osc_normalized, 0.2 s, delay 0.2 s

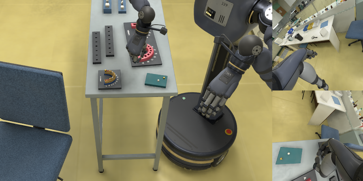R 419 -164 137, -27 -5 -96, 95 15 -27, 0, tips 17 35 106, 19 56 108, 6 43 71, -10 41 63, -21 39 57. L 533 298 335, 0 0 -100, -100 0 0, 96, tips 15 12 123, 21 -106 124, 4 -106 125, -13 -107 122, -28 -104 102. Base. Camera 1223 611 1178, -47 -46 -75, -73 69 3

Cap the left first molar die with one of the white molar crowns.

[0.195, -0.212, -0.060, 0.023, -0.068, 0.139, 1.00, 0.000, 0.000, 0.000, 0.000, 0.000, 0.000, 0.000, 0.000, 0.000, 0.000, 0.000, 0.000, 0.000, 0.000, 0.000, 0.000, 0.000, 0.000, 0.000, 0.000, 0.000, -1.00, 0.000, 0.000, 0.000, 0.000, 0.000, 0.000, 0.000, 0.000, 0.000, 0.000, 0.000, 0.000, 0.000, 0.000, 0.000, 0.000, 0.000, 0.000]
